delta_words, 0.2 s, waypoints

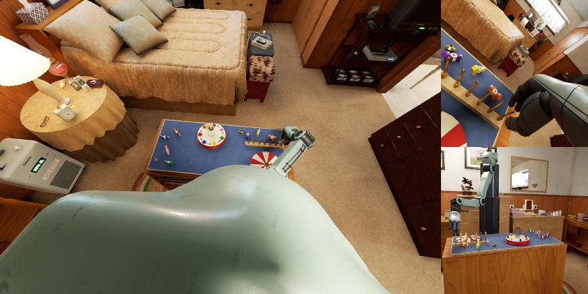R 427 825 503, 13 99 3, 11 -4 99, 23, tips 20 35 149, 31 77 150, 8 77 150, -13 49 80. Base. Head 21 62. Camera 1696, 0 88 48, 100 0 0

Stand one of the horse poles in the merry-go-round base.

R left 1 down 33 near 1 tipaway 0 open 1t500500499i500500500m500500500r500500501 B500500500 E499500
